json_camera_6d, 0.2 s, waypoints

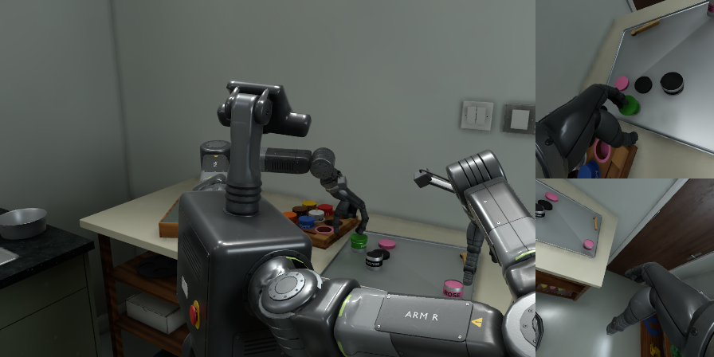R 388 160 869, 2 96 30, 75 -21 62, 96, tips 15 -12 123, 21 106 124, 4 106 125, -13 107 122, -28 104 102. L 238 150 1436, -11 96 26, -95 -2 -30, 58, tips 15 -10 124, 24 -83 126, 7 -83 126, -10 -41 66, -21 -39 59. Base. Camera 646, -1 -96 -29
{"right": {"position": [0.388, 0.160, 0.869], "rotation": [-0.656, -0.214, 0.724, 0.754, -0.206, 0.623], "gripper": 0.096, "thumb": [0.015, -0.012, 0.123], "index": [0.021, 0.106, 0.124], "middle": [0.004, 0.106, 0.125], "ring": [-0.013, 0.107, 0.122], "little": [-0.028, 0.104, 0.102]}, "left": {"position": [0.238, 0.150, 1.436], "rotation": [0.279, 0.281, -0.918, -0.954, -0.025, -0.298], "gripper": 0.058, "thumb": [0.015, -0.010, 0.124], "index": [0.024, -0.083, 0.126], "middle": [0.007, -0.083, 0.126], "ring": [-0.010, -0.041, 0.066], "little": [-0.021, -0.039, 0.059]}, "base": [0.000, 0.000, 0.000]}

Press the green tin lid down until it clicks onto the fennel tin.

{"right": {"position": [0.388, 0.160, 0.869], "rotation": [-0.656, -0.214, 0.723, 0.754, -0.205, 0.624], "gripper": 0.096, "thumb": [0.015, -0.012, 0.123], "index": [0.021, 0.106, 0.124], "middle": [0.004, 0.106, 0.125], "ring": [-0.013, 0.107, 0.122], "little": [-0.028, 0.104, 0.102]}, "left": {"position": [0.238, 0.162, 1.439], "rotation": [0.280, 0.281, -0.918, -0.954, -0.026, -0.298], "gripper": 0.058, "thumb": [0.015, -0.011, 0.124], "index": [0.024, -0.083, 0.126], "middle": [0.007, -0.083, 0.126], "ring": [-0.010, -0.040, 0.066], "little": [-0.021, -0.039, 0.059]}, "base": [0.000, 0.000, 0.000]}
